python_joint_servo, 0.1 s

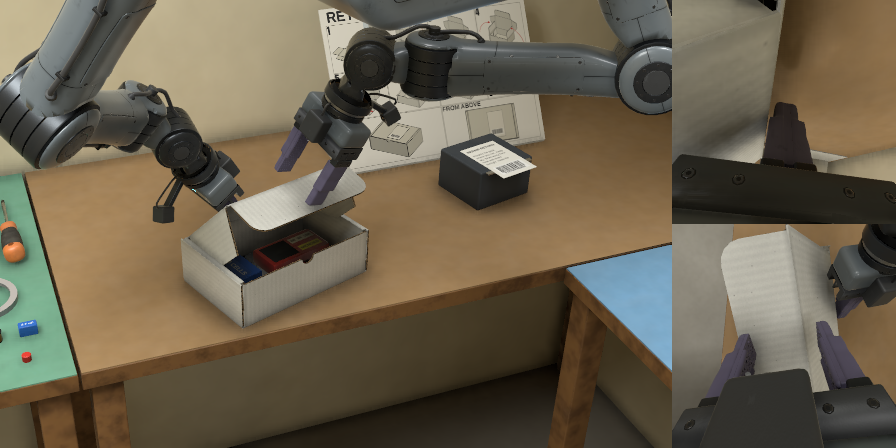R joints -25 20 -41 125 -2 -67 -50, 231 -7 196, 27 36 -89, 95 5 30, 65. L joints 26 26 -67 78 -40 -20 16, 380 12 69, 7 -53 -85, 100 5 5, 0. Torso joints 656. Base. Camera -816 736 917, 67 -52 -53, -60 -80 2
right.servo_j([-0.443, 0.341, -0.722, 2.175, -0.040, -1.166, -0.869])
right.gripper.move(0.065)
left.servo_j([0.450, 0.449, -1.168, 1.362, -0.695, -0.352, 0.282])
left.gripper.move(0.000)
torso.move(0.656)
base.move(0.000, 0.000, 0.000)

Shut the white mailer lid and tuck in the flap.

right.servo_j([-0.438, 0.349, -0.733, 2.173, -0.026, -1.158, -0.871])
